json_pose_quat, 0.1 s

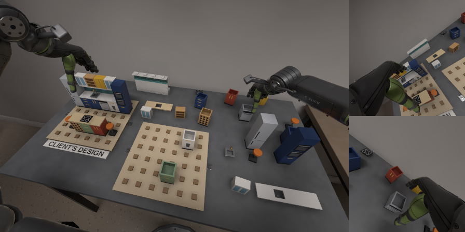R 685 -223 108, 0 1 -100, 100 0 0, 94, tips 15 -8 124, 24 102 125, 6 101 126, -10 40 66, -22 39 60. L 462 398 295, -1 0 -100, -100 -1 1, 96, tips 15 12 123, 21 -106 124, 4 -106 125, -13 -107 122, -28 -104 102. Base. Head 12 47. Camera 102 18 578, 66 14 -73, 21 -98 0
{"right": {"position": [0.685, -0.223, 0.108], "rotation": [0.002, -0.707, -0.707, -0.003], "gripper": 0.094, "thumb": [0.015, -0.008, 0.124], "index": [0.024, 0.102, 0.125], "middle": [0.006, 0.101, 0.126], "ring": [-0.010, 0.040, 0.066], "little": [-0.022, 0.039, 0.060]}, "left": {"position": [0.462, 0.398, 0.295], "rotation": [0.005, 0.712, -0.702, -0.003], "gripper": 0.096, "thumb": [0.015, 0.012, 0.123], "index": [0.021, -0.106, 0.124], "middle": [0.004, -0.106, 0.125], "ring": [-0.013, -0.107, 0.122], "little": [-0.028, -0.104, 0.102]}, "base": [0.000, 0.000, 0.000], "head": [0.210, 0.821]}

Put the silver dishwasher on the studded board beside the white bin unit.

{"right": {"rotation": [0.000, -0.707, -0.707, -0.004], "thumb": [0.015, -0.008, 0.125]}, "left": {"rotation": [0.006, 0.712, -0.702, -0.002]}, "base": [0.000, 0.000, 0.001]}
